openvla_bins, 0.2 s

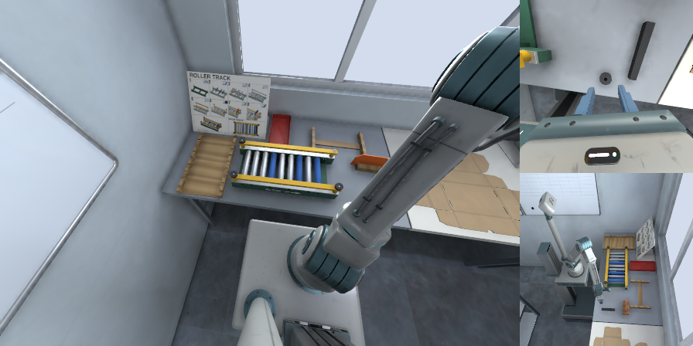R 468 111 688, 1 53 85, 99 -10 6, 43. Base. Camera 732, 0 -52 -85

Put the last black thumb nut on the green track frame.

127 136 140 128 128 128 99 128 128 128
